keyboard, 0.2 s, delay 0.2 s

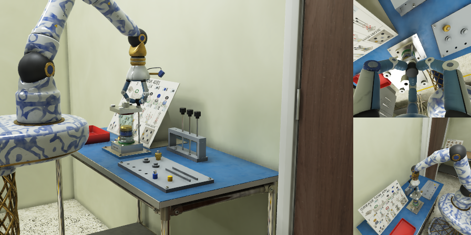R -148 281 1788, 0 100 -1, -42 -1 -91, 22, tips 0 -19 131, 16 9 132, -16 11 133. Base. Camera 472, 0 19 98, 100 0 0

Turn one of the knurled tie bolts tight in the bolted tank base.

> q20 z12 thumb 0 -3 0 index 6 3 0 middle -3 1 0
